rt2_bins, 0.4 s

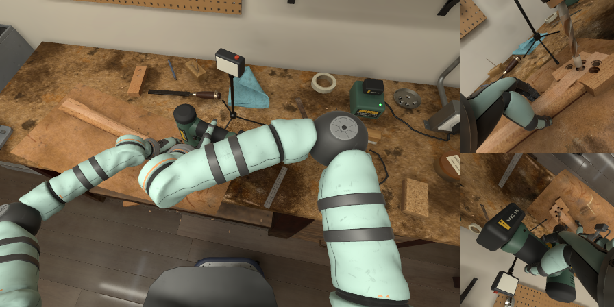R 460 -9 284, 92 -40 2, 12 22 -97, 52, tips 13 24 106, 25 72 107, 3 106 102. L 518 146 18, -8 -16 -98, -90 44 0, 38, tips 12 -14 105, 16 -64 105, 3 -65 105. Base. Camera 153 -71 750, 45 4 -89, 1 -100 -4

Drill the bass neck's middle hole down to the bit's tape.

0 128 128 129 128 128 128 136 128 128 128 128 128 128 128 128 128 128 128 128 128 128 128 181 128 128 128 128 128 128 128 128 128 128 128 128
